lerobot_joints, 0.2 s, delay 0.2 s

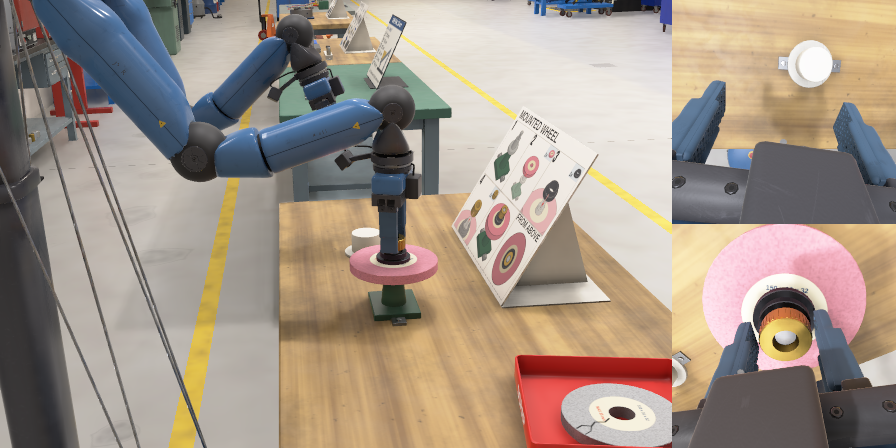R joints 4 30 78 0 -108 16, 604 -253 126, 0 0 -100, -35 -94 0, 49. L joints -15 16 117 0 -111 9, 540 92 230, 36 -10 -93, -12 -99 6, 94. Torso joints 802. Base. Camera 444 -1521 597, 5 94 -33, 100 -6 -3
{"right_j1.pos": 4.2, "right_j2.pos": 29.5, "right_j3.pos": 78.1, "right_j4.pos": 0.2, "right_j5.pos": -107.6, "right_j6.pos": 16.3, "right_grip.pos": 52, "left_j1.pos": -15.1, "left_j2.pos": 15.8, "left_j3.pos": 117.2, "left_j4.pos": -0.1, "left_j5.pos": -111.0, "left_j6.pos": 8.9, "left_grip.pos": 100, "t1.pos": 801.9, "forward.pos": 0.0, "left.pos": 0.0, "turn_left.pos": 0.0}

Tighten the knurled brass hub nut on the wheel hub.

{"right_j1.pos": 4.2, "right_j2.pos": 29.6, "right_j3.pos": 78.0, "right_j4.pos": 0.2, "right_j5.pos": -107.8, "right_j6.pos": -34.9, "right_grip.pos": 52, "left_j1.pos": -15.1, "left_j2.pos": 15.8, "left_j3.pos": 117.2, "left_j4.pos": -0.1, "left_j5.pos": -111.0, "left_j6.pos": 8.9, "left_grip.pos": 100, "t1.pos": 801.9, "forward.pos": 0.0, "left.pos": 0.1, "turn_left.pos": 0.0}
